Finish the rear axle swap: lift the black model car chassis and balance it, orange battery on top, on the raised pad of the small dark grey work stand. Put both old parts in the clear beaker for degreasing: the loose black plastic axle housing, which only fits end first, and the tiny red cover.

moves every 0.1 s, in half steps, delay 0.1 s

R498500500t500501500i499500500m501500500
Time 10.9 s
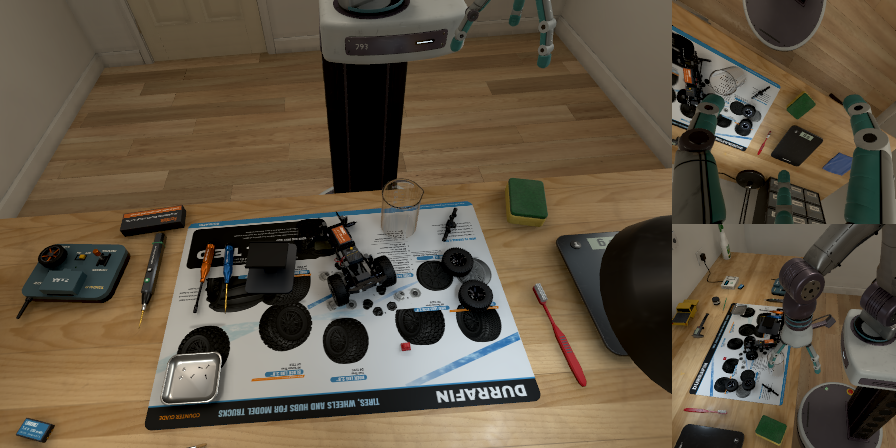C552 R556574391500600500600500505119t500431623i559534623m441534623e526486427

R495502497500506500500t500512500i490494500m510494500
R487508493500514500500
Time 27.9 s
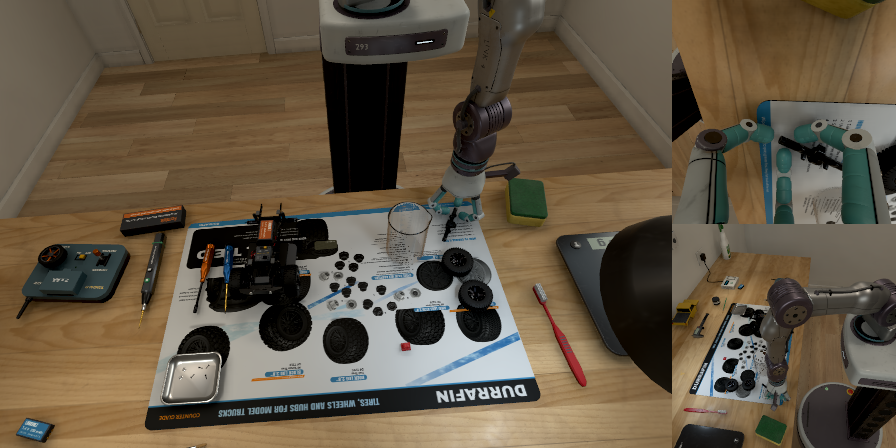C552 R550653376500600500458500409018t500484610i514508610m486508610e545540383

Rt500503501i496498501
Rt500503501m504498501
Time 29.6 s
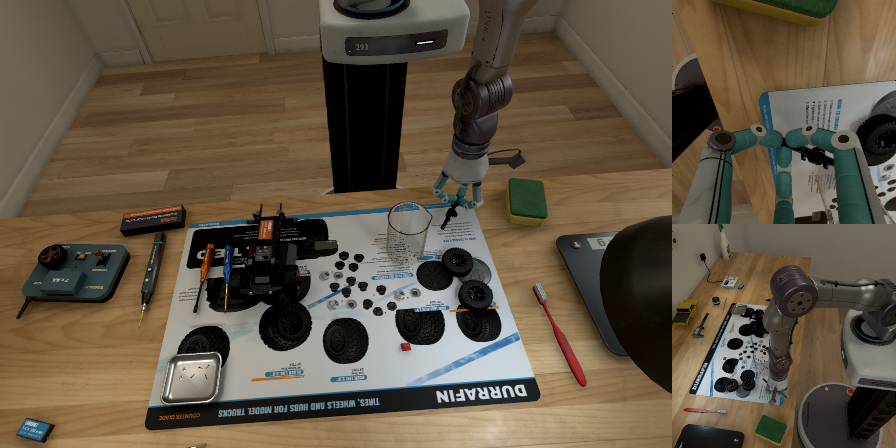C552 R550637376505599491440496420005t500491610i508505610m492505610e542524388

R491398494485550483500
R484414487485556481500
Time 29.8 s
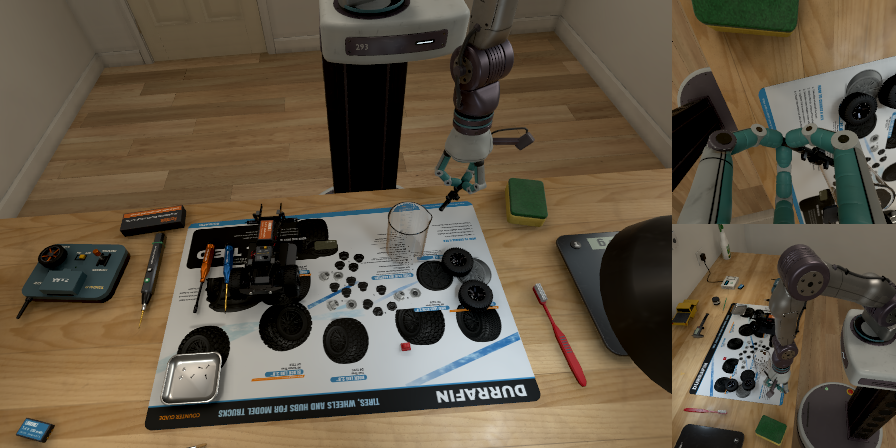C552 R550626375508598484427495432005t500491610i508505610m492505610e539514393

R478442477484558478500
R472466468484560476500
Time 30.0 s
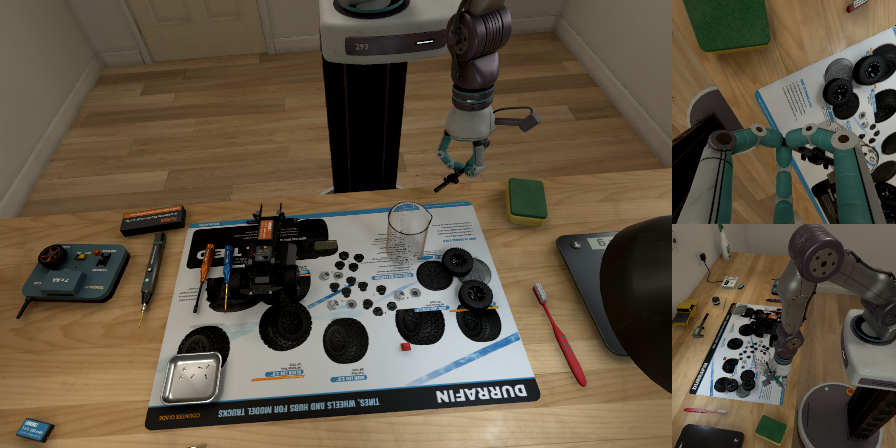C552 R548619373512596477414498448005t500491610i508505610m492505610e536508396

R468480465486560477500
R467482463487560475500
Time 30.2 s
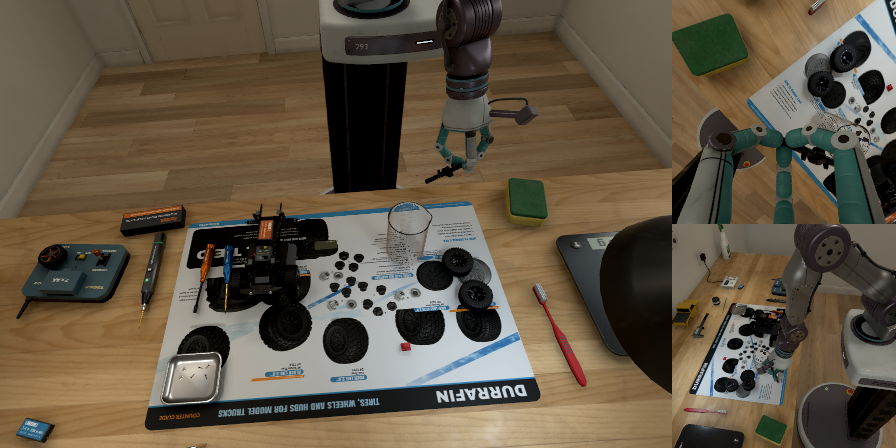C552 R546617369514594469405503468005t500491610i508505610m492505610e533507395

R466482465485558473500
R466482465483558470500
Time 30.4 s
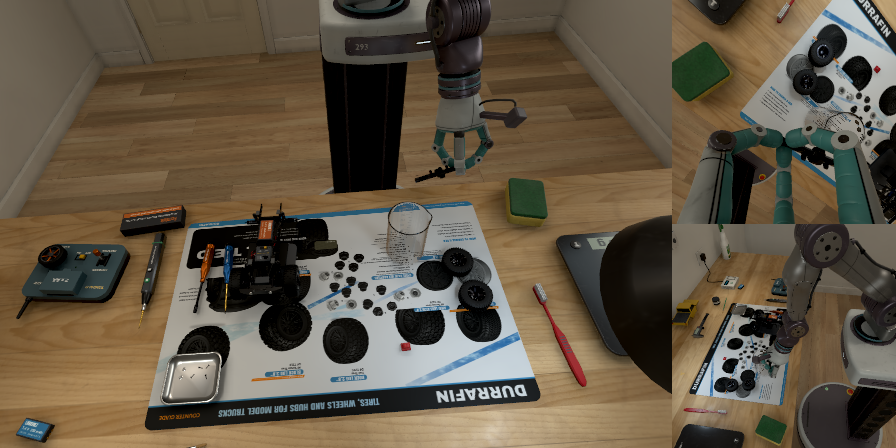C552 R543615365515591461401512489005t500491610i508505610m492505610e530507395

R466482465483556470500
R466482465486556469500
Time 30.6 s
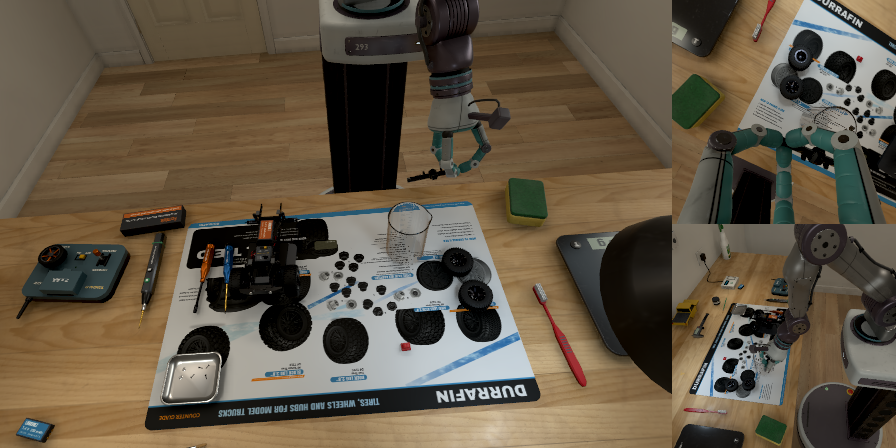C552 R540613361516587453403522508005t500491610i508505610m492505610e528507394

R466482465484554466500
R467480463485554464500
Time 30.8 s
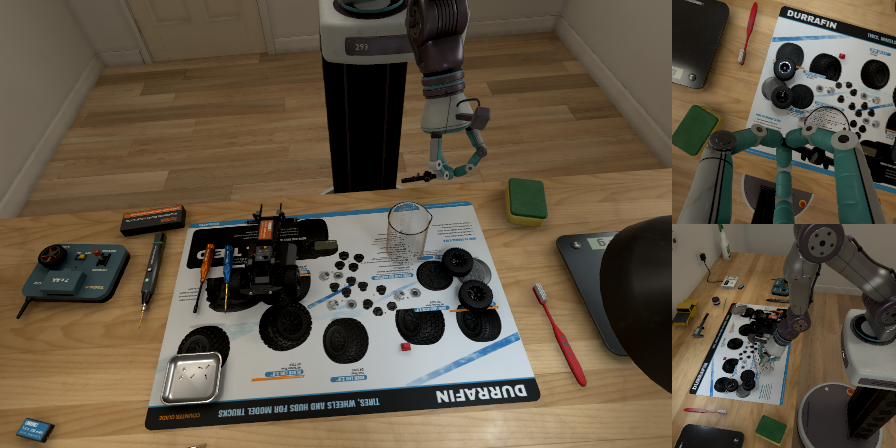C552 R538612359516584448407531521005t500491610i508505610m492505610e526507393

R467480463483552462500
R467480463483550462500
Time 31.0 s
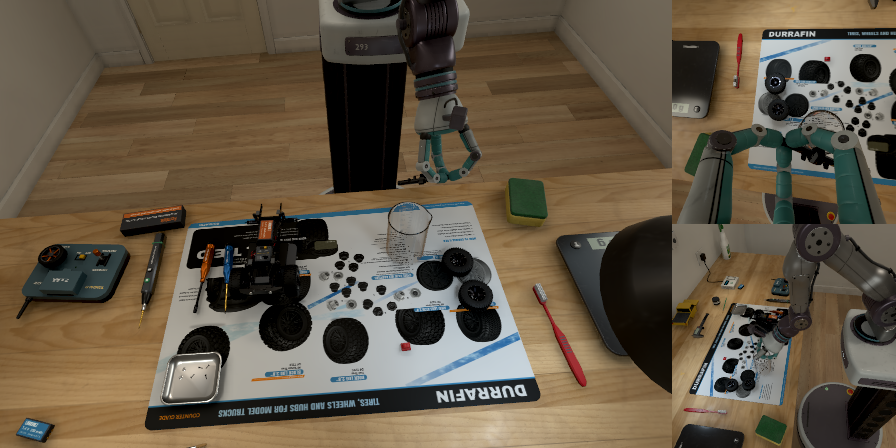C552 R535609354516579440418544536005t500491610i508505610m492505610e524508392

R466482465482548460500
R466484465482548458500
